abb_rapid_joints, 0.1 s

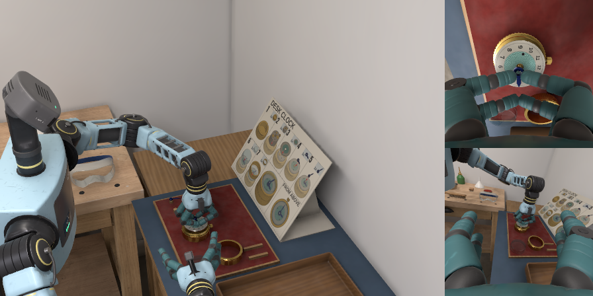R joints 23 44 -12 102 132 -82 11, 429 -136 262, -13 99 -7, 97 14 22, 112, tips 19 -66 131, 19 66 131, -19 66 131, -19 -66 131. L joints 60 48 -66 108 -108 97 73, 450 187 64, 0 0 -100, 95 30 0, 4, tips 19 10 109, 19 -11 108, -19 -6 108, -19 6 108. Torso joints 722. Base. Camera 438 -1214 1277, 5 83 -56, 100 -6 0
T_ROB_R: MoveAbsJ [23.2,44.1,-11.6,102.1,132.0,-81.7,11.2], vmax, fine, tool0;
T_ROB_R: g_MoveTo 111.7;
T_ROB_R: Set_thumb [18.6,-65.8,131.2];
T_ROB_R: Set_index [18.6,65.7,131.2];
T_ROB_R: Set_middle [-18.6,65.7,131.2];
T_ROB_R: Set_ring [-18.6,-65.7,131.2];
T_ROB_L: MoveAbsJ [60.1,47.6,-66.1,108.0,-108.3,96.7,72.6], vmax, fine, tool0;
T_ROB_L: g_MoveTo 4.1;
T_ROB_L: Set_thumb [18.6,9.7,108.7];
T_ROB_L: Set_index [18.6,-10.6,108.1];
T_ROB_L: Set_middle [-18.6,-6.5,108.0];
T_ROB_L: Set_ring [-18.6,6.4,107.7];
Set_torso [722.3];
Set_base [0.0,0.0,0.0];

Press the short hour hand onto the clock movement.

T_ROB_L: MoveAbsJ [60.2,47.2,-66.6,107.3,-108.5,96.4,69.5], vmax, fine, tool0;
T_ROB_L: g_MoveTo 0.0;
T_ROB_L: Set_thumb [18.6,7.9,107.9];
T_ROB_L: Set_index [18.6,-7.7,106.7];
T_ROB_L: Set_middle [-18.6,-4.7,106.6];
T_ROB_L: Set_ring [-18.6,5.0,107.1];
Set_base [-0.1,-0.1,0.0];
